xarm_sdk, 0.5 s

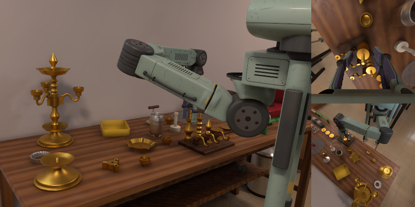R 516 -282 124, 0 0 -100, 75 -66 0, 55. Base. Camera 42 813 467, 49 -84 -24, -85 -52 6
arm.set_servo_cartesian([515.6, -281.8, 124.3, -179.9, -0.1, 48.7])
arm.set_gripper_position(389)
base.move(0.0, 0.0, 0.0)

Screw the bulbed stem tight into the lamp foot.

arm.set_servo_cartesian([515.6, -281.8, 111.4, -180.0, 0.0, 49.0])
base.move(-0.1, 0.0, 0.0)
